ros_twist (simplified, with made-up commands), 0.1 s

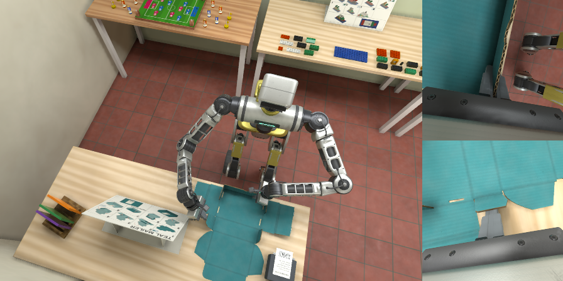R 556 -194 838, 23 49 -84, 97 -5 24, 0. L 378 29 798, -1 -34 -94, -100 5 -1, 3. Base. Camera 752 -83 2188, -41 -13 -90, -24 97 -2

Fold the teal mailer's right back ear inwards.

right_twist: {linear: {x: 0.008, y: 0.146, z: 0.010}, angular: {x: -0.35, y: 0.07, z: -0.09}}
right_gripper: {position: 0.000}
left_twist: {linear: {x: 0.000, y: 0.000, z: 0.000}, angular: {x: 0.00, y: 0.00, z: 0.00}}
left_gripper: {position: 0.000}
cmd_vel: {linear: {x: 0.000, y: 0.000}, angular: {z: 0.00}}
